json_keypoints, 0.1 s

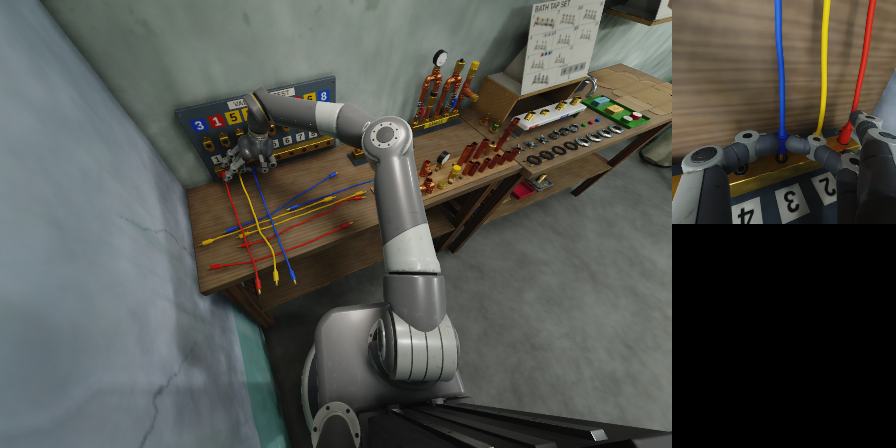R 710 383 59, 10 36 -93, -26 91 33, 6, tips 0 -18 158, 30 94 177, 0 12 160, -30 95 176. Base. Camera 11 149 692, 56 -6 -83, -11 -99 0
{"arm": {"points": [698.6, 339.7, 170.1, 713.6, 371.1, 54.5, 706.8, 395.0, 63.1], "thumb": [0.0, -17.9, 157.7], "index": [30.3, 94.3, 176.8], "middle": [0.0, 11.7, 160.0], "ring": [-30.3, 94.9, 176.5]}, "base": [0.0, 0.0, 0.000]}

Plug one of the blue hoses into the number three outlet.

{"arm": {"points": [698.2, 339.2, 172.3, 716.1, 373.7, 58.4, 711.0, 392.0, 64.9], "thumb": [0.0, -8.9, 153.7], "index": [30.3, 94.2, 176.9], "middle": [0.0, -3.3, 151.0], "ring": [-30.3, 94.1, 176.8]}, "base": [0.2, 0.0, 0.000]}
